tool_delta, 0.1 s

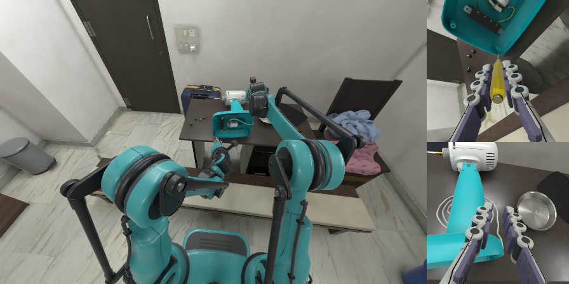R 222 529 757, 15 69 71, 98 -1 -19, 17. L 27 642 538, -4 49 87, 73 60 -31, 14. Camera 766, 0 77 64, 100 0 0

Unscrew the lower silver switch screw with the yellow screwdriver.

R482444468506499494500 L506517510509499533486
